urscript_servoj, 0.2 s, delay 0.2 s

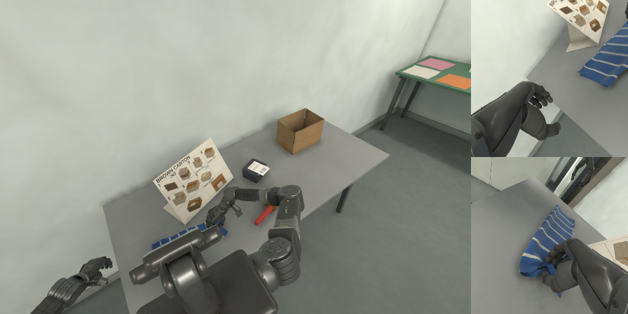R joints 61 47 -86 81 114 -50 -73, 451 -182 814, 0 6 -100, 5 100 6, 20, tips 16 33 122, 21 67 124, 4 70 125, -13 68 122, -28 71 109. L joints 79 81 -99 117 56 -33 32, 430 322 934, 9 -4 -99, -93 35 -10, 45, tips 15 -17 124, 21 -77 125, 4 -77 125, -13 -78 122, -27 -79 109. Torso joints 349. Base. Camera -190 -26 1876, 67 -32 -67, -49 -87 -8
servoj([1.0665, 0.8196, -1.5010, 1.4071, 1.9811, -0.8645, -1.2685]) # right
rq_move(201) # right
set_thumb([0.016, 0.033, 0.122]) # right
set_index([0.021, 0.067, 0.124]) # right
set_middle([0.004, 0.070, 0.125]) # right
set_ring([-0.013, 0.068, 0.122]) # right
set_little([-0.028, 0.071, 0.109]) # right
servoj([1.3732, 1.4105, -1.7288, 2.0479, 0.9839, -0.5754, 0.5596]) # left
rq_move(134) # left
set_thumb([0.015, -0.017, 0.124]) # left
set_index([0.021, -0.077, 0.125]) # left
set_middle([0.004, -0.077, 0.125]) # left
set_ring([-0.013, -0.078, 0.122]) # left
set_little([-0.027, -0.079, 0.109]) # left
set_torso([0.349])
set_base([0.000, 0.000, 0.0000])

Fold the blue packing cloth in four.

servoj([1.0511, 0.8153, -1.4879, 1.4007, 1.9961, -0.8578, -1.2887]) # right
rq_move(255) # right
set_thumb([0.018, 0.053, 0.116]) # right
set_index([0.020, 0.054, 0.121]) # right
set_middle([0.004, 0.061, 0.122]) # right
set_ring([-0.013, 0.062, 0.122]) # right
set_little([-0.028, 0.065, 0.109]) # right
rq_move(135) # left
set_thumb([0.015, -0.016, 0.124]) # left
